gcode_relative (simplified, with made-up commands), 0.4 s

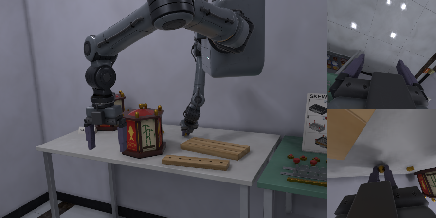R 126 -638 23, 15 -69 -71, 98 21 0, 19. L 440 330 297, 0 0 -100, 94 -34 0, 94. Base. Camera 282 1315 628, -2 -97 -23, -100 3 -5

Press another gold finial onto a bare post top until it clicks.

T1 G91 G1 X27.5 Y0.1 Z39.7 A5.5 B1.3 C-5.0 S0.5
